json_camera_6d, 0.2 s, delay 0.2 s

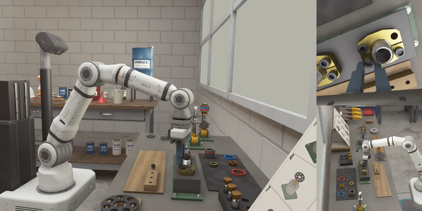R 80 197 882, -2 99 13, -34 12 -93, 16. Base. Camera 397, 2 -99 -13
{"arm": {"position": [0.080, 0.197, 0.882], "rotation": [0.940, 0.059, -0.337, -0.342, 0.116, -0.933], "gripper": 0.016}, "base": [0.000, 0.000, 0.000]}

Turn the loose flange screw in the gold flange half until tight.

{"arm": {"position": [0.085, 0.197, 0.886], "rotation": [0.378, 0.127, -0.917, -0.926, 0.034, -0.377], "gripper": 0.026}, "base": [0.000, 0.000, 0.000]}
